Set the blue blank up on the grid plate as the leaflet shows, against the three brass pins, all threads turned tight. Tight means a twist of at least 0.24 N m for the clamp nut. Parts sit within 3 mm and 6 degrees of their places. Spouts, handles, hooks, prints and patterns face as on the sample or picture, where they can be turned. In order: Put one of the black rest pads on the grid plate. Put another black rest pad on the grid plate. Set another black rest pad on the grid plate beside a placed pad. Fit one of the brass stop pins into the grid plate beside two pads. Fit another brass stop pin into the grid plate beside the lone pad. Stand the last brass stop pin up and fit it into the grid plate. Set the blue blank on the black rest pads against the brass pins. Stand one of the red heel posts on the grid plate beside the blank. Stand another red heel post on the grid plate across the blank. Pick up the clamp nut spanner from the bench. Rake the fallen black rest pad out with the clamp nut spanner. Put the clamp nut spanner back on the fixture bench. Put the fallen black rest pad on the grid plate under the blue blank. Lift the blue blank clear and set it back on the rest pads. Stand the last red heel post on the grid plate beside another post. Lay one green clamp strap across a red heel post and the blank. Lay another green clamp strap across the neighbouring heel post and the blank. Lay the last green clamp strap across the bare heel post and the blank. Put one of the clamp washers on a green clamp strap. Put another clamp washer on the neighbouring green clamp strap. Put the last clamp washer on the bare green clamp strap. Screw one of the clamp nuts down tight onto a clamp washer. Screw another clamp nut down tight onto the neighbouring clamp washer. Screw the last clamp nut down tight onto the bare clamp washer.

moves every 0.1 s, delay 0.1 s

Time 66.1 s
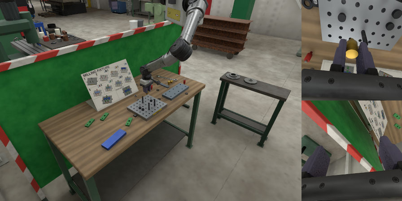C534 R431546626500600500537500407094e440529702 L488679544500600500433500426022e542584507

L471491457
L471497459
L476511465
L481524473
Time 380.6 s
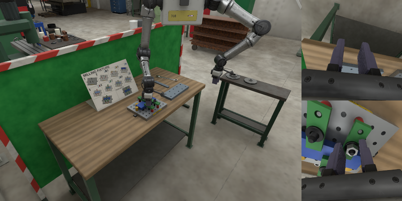C534 R495692523500600500505500400028e481625601 L628674570500600500440500420028e688573576

R500500500500463499500
R499500500500473500472
R500500500500485500500
hold
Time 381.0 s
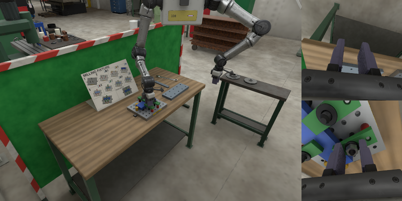C534 R495692523500600500551500414028e475622599 L628674570500600500440500420028e688573576

R500500500
hold
hold
hold
hold
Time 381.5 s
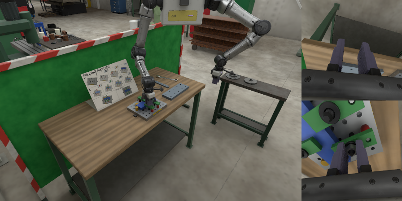C534 R495692523500600500553500415018e475622599 L628674570500600500440500420028e688573576

R500500500500509500500
R500500500500520500500
R500500500500530500500
R500500500500536500500
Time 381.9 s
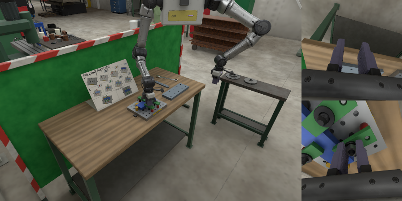C534 R495692523500600500528500404018e479624600 L628674570500600500440500420028e688573576

R500500500500533500500
R500500500500527500500
R500500500500525500500
R500500500500527500500e511502502
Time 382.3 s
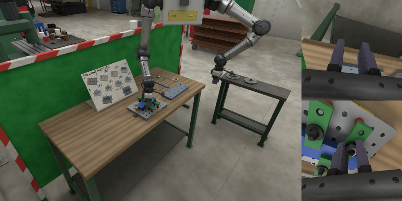C534 R495692523500600500485500401018e486625602 L628674570500600500440500420028e688573576

R500500500500528499500
R500500500500527499500
R500500500500518500500
hold
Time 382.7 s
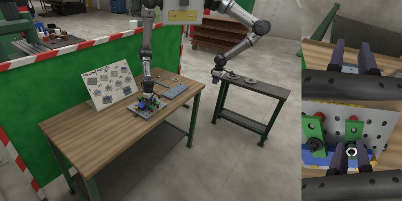C534 R495692523501600500452500412020e490626602 L628674570500600500440500420028e688573576

R500500500
hold
R500500500500501500510
R500500500500500500509
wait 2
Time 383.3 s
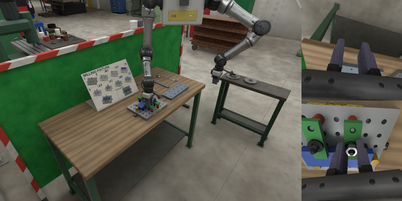C534 R495692523501600500452500412020e491626602 L628674570500600500440500420028e688573576

hold
hold
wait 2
R500494500
R499488502
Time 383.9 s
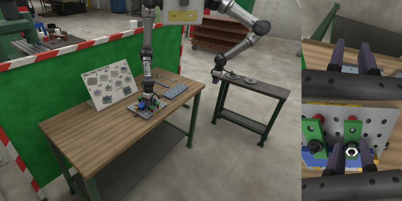C534 R495691523501600500451500413029e491626603 L628674570500600500440500420028e688573576

R496482510
R494479517
R494483517
R496489512
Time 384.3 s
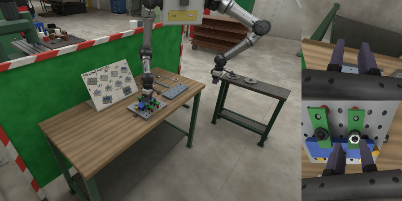C534 R493683528501600499452500413029e489627610 L628674570500600500440500420028e688573576

R498495506
hold
hold
hold
B501500495
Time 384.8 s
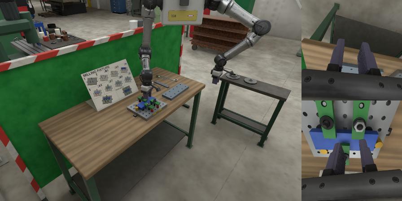C534 R493681530501600500451500413029e488627611 L628674570500600500440500420028e688573576

B501500480
B500500463
B499500451
B500500450
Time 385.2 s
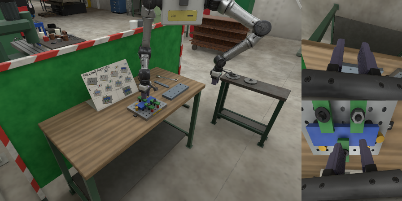C534 R485681535501600500445500416029e487627618 L623674564500600500434500425028e682573564

B500500460
B500500479
hold
hold
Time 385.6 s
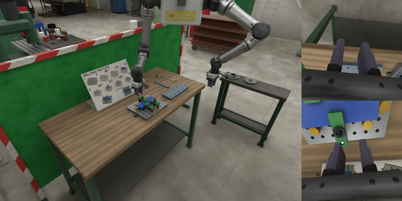C534 R476681543501600499437500422029e486627623 L616674558500600500427500432028e677573554

hold
hold
hold
hold
hold
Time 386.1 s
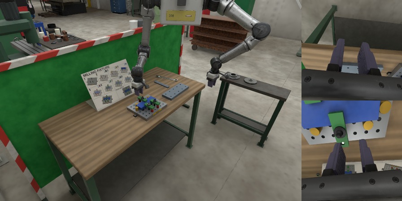C534 R476682542501600500437500422029e486627623 L617674559500600500427500432028e677573554

B495503505
B484510515
B471520528
B461527537
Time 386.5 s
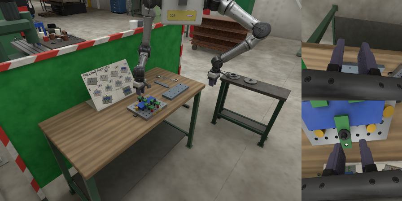C534 R485681544501600500441500419029e491627626 L624674566500600500430500429028e685573565

B457531542
B460531540
B468526533
B480517521
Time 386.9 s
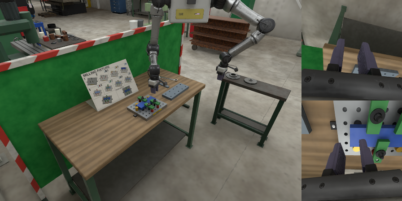C534 R512682552501600500451500413029e508627633 L648674591500600500439501421028e707573596

B492507508
hold
hold
hold
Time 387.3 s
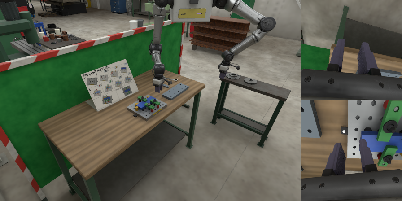C534 R514681553501600500452500412029e510627634 L649674593500600500440500420028e710573599

hold
hold
hold
B500500506
B500500521
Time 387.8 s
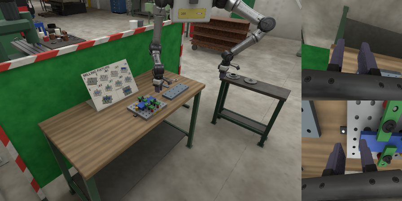C534 R514682553501600500452500412029e510627634 L650674593500600500440500420028e710573600

B500500539
B500500550
B500500550
B500500540
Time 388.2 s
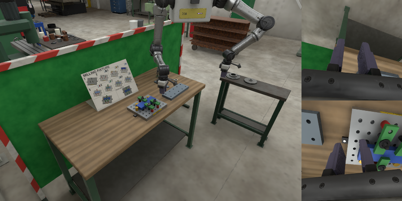C534 R527682546501600500463500407029e513627625 L656674602500600500450500413028e716573618

B500500522
hold
hold
hold
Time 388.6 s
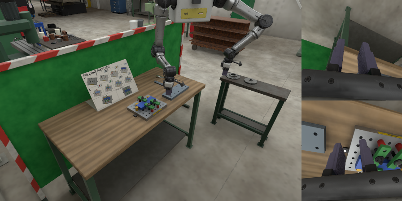C534 R533682543501600500468500405029e514627622 L659674607500600500455500411028e717573623

hold
hold
R500494500
R499488501500499500506
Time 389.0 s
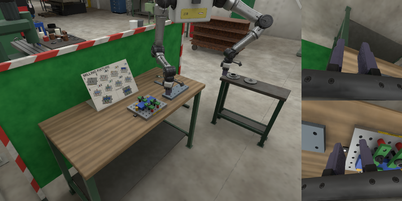C534 R533681543501600500468500405029e514627622 L659674606500600500455500411028e717573623

R496488504500496500500
R492492511500491500500
R483496522500480500500
R475500532500471500500
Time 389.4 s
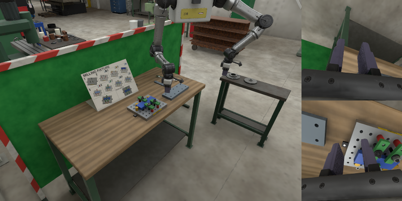C534 R529677548501600500483500401035e508627627 L659674606500600500455500411028e717573623

R468502540500464500500e447488531
R467503543500461500500e441482532
R465502544500460500500e441475530
R466502544500460500500e443470528
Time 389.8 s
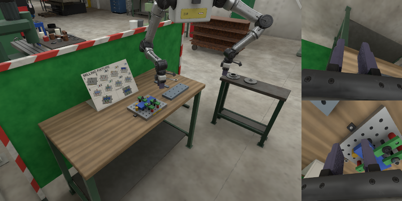C534 R515678566501600500539500408035e484619641 L659674606500600500455500411028e717573623

R466502544500460500500e444465524
R465503544500460500500
R465502544500460500500
R466502543500460500500
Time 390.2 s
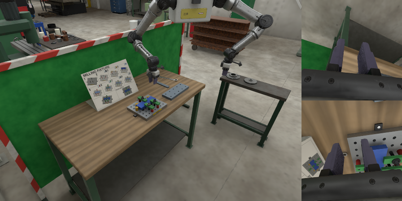C534 R500679585500600500585500447035e460602650 L659674606500600500455500411028e717573623

R466502543500460500500
R465502544501460500500
R465502544501460500500
R466502543500460500500
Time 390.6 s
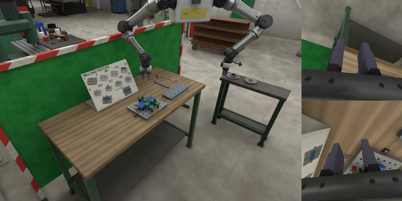C534 R485679604500600500600500504035e443581651 L659674606500600500455500411028e717573623

R466502544500460500500
R467503543500460500500
R470506538500462500500
R475511533500466500500
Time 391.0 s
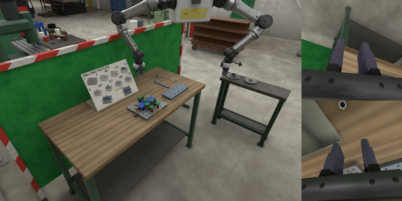C534 R471681622500600500580500560035e435565646 L659674606500600500455500411028e717573623

R483522522500479500500
R491532512
R498539504
R500541501
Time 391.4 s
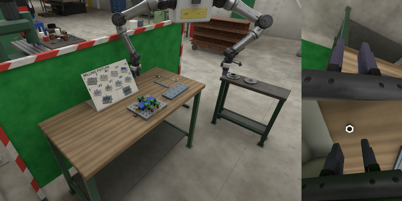C534 R466694629501600500567500574035e438573648 L659674606500600500455500411028e717573623

R501533499
R500521499
R499509500
R500502500
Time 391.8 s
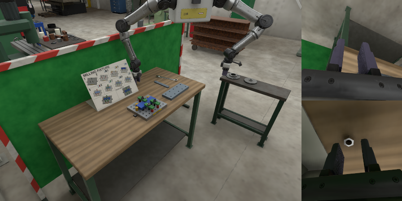C534 R466704629501600500568500574035e443582648 L659674606500600500455500411028e717573623

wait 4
R500500501
hold
R500500501
hold
hold
R499503499500501501500
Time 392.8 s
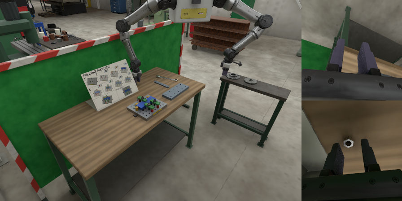C534 R466704629500600500568500574035e443582649 L659674606500600500455500411028e717573623

R498506498
R498510498500502500500
R498513498499503500500
R498512498
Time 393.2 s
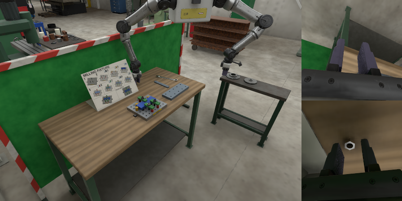C534 R465707629500600500570500572035e445585649 L659674606500600500455500411028e717573623

R499508499
R499504499
hold
hold
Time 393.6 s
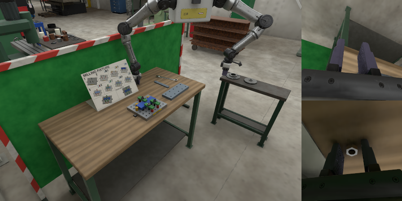C534 R465710628499600499570501571035e446587649 L659674606500600500455500411028e717573623

R500500500501500500465
hold
R500500499500500500500
R500500500
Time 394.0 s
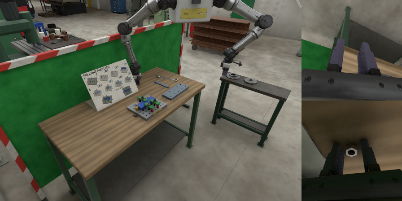C534 R465710628499600500570500571033e446587648 L659674606500600500455500411028e717573623

hold
hold
hold
hold
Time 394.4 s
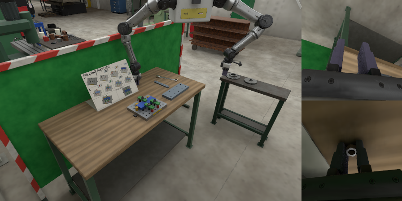C534 R465710628500600500570500571018e446587648 L659674606500600500455500411028e717573623

hold
hold
R500494500
R501487499
R507481497
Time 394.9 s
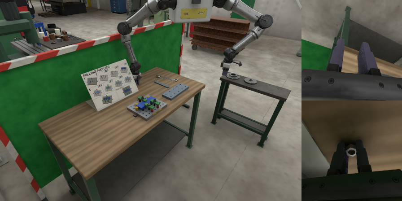C534 R465708628499600500570501571018e445585648 L659674606500600500455500411028e717573623

R517480494
R530484488
R542488482
R548489477
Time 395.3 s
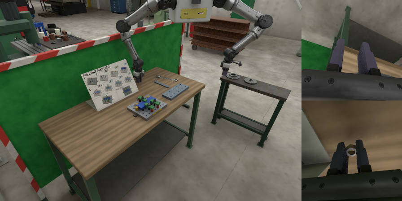C534 R477700623499600500570500571018e445584649 L659674606500600500455500411028e717573623

R546488472500498500500
R538488465500489500500
R530488458500478499500
R521488452500470499500
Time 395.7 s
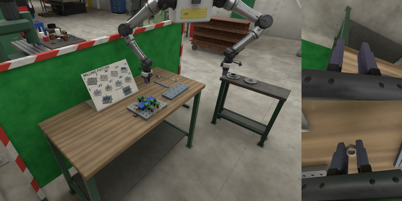C534 R494695608500600500557500582018e448590642 L659674607500600500455500411028e717573623

R514488449500465500500
R510489447500464500500
R507489447500465500500
R507489447500465500500
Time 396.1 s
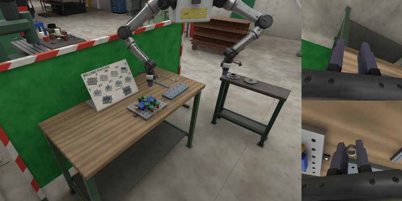C534 R499690586500600500508500600018e449591623 L659674606500600500455500411028e717573623

R507489447500465500500
R507489446499464500500
R508489446499464500500
R508489447500465500500
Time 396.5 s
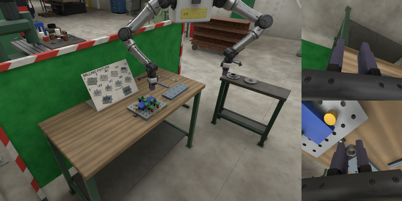C534 R502685562500600499456501590018e453591607 L659674606500600500455500411028e717573623

R508489447500465500500
R507489449500465500500
R506492454500468500500
R505500466499477500500
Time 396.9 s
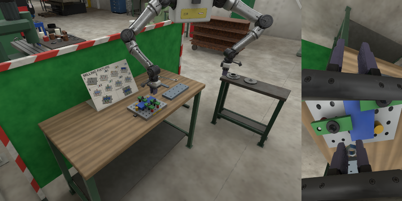C534 R505681541501600500418501558018e460591593 L659674606500600500455500411028e717573623

R503508478499485500500
R501514491
R501514497500498500500
R500509500
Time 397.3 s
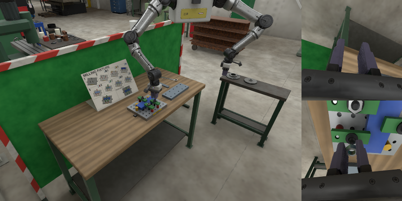C534 R506686535501600499411501546018e465594589 L659674606500600500455500411028e717573623

hold
R499500500
hold
hold
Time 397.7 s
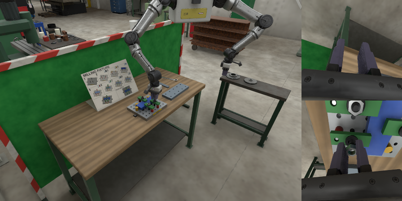C534 R506687535501600499411501546018e465594589 L659674606500600500455500411028e717573623

R500501500
R500503500
R500504500
R500504500
R500504500
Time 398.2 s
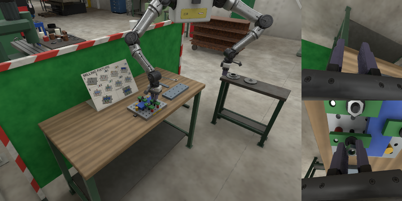C534 R506688535501600499411501546018e466595589 L659674606500600500455500411028e717573623

R500504500
R500504500
R500504500
R500503501500500501500
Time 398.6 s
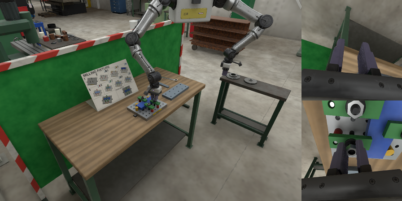C534 R506690534501600499411501546018e467596589 L659674606500600500455500411028e717573623

hold
hold
R500501501500513500500
R500501500500528500500
